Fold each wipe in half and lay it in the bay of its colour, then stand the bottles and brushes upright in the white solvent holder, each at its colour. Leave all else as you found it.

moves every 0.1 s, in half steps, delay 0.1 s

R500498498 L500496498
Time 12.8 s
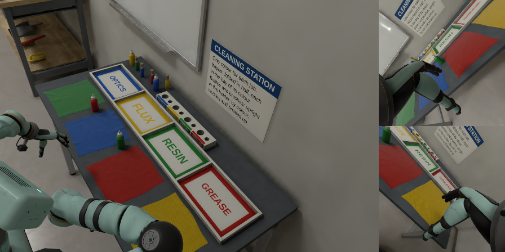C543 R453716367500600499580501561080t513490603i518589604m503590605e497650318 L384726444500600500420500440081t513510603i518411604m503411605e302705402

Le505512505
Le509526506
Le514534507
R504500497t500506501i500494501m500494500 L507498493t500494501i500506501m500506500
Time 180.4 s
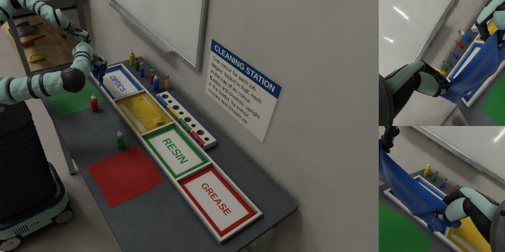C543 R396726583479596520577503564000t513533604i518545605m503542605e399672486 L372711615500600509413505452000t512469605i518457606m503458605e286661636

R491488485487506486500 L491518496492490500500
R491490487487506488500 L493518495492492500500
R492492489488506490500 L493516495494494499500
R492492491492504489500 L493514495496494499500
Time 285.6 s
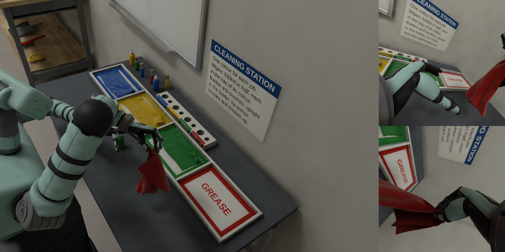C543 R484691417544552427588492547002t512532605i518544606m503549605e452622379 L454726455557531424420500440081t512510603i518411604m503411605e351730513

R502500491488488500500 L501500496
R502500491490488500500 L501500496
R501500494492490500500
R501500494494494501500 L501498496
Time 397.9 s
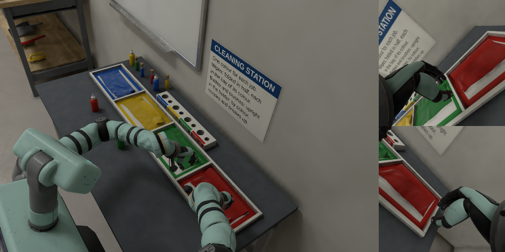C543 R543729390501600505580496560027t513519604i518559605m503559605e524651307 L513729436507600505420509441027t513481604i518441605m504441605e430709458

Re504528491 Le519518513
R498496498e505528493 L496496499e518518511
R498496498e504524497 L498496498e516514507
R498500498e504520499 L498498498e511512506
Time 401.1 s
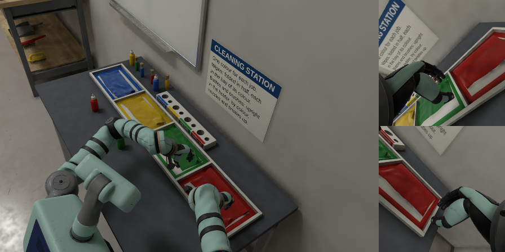C543 R543729390501600505580496560027t513519604i518559605m503559605e527676299 L509729440507600506423509437043t513488604i518432605m504432605e438717469

L430498559502480498500t500506500e432498526
L423496562502478500500e422500526
L420496561502476500500e414494521
L420496561502476500500e413496515
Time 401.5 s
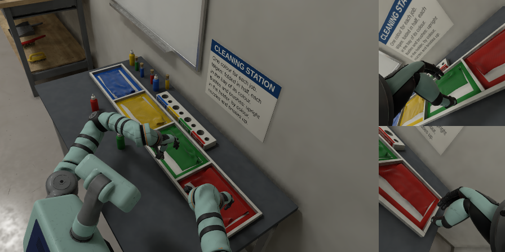C543 R542729390501600505580496560027t513519604i518559605m503559605e527676299 L493729454508599508434512426059t513497604i518425605m504425605e421715475

L418496561502480500500
L418498559502482502500
L418500557504482501500
L415500556502484500500
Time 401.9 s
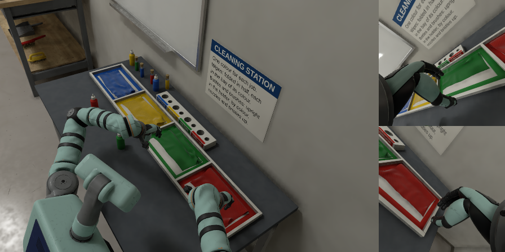C543 R542729390501600505580496560027t513519604i518559605m503559605e527676299 L475729467508599511446514417059t513497604i518425605m504425605e400713477

L415502554502488500500
L414504552502488502500
L412504548502490502500
L413504546502492500500
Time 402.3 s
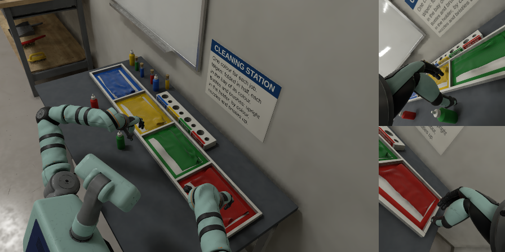C543 R542729390501600505580496560027t513519604i518559605m503559605e527676299 L456730479507599513455515412059t513497604i518425605m504425605e374708470

L424504538502492500500
L438504529502492500500
L454502523502494500500
L467500517e482502481
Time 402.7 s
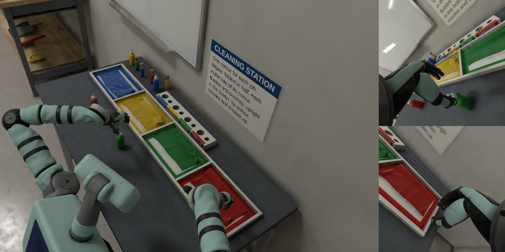C543 R542729390501600505580496560027t513519604i518559605m503559605e527676299 L441732488507599515460517410059t513497604i518425605m504425605e354697451

L483500505500498500500e493506497
hold
hold
L500496498
L498498498
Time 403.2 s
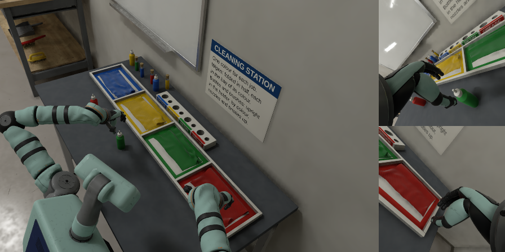C543 R542729390501600505580496560027t513519604i518559605m503559605e527677299 L438732489507599516461517410059t513497604i518425605m504425605e351697447

L498514498
L500530498
L500542498
L500548500
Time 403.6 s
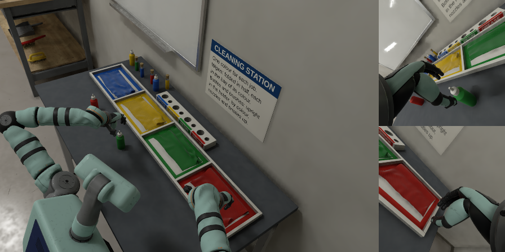C543 R542729390501600505580496560027t513519604i518559605m503559605e527676299 L438738489507599516461517410059t513497604i518425605m504425605e351697447

L498552498
L498550498
L500542498
L499530496
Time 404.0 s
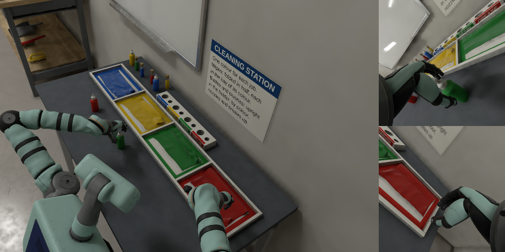C543 R542729390501600505580496560027t513519604i518559605m503559605e527677299 L438749490506599516461517410059t513497604i518425605m504425605e352697448

L497514496
L498500498
hold
L500496498
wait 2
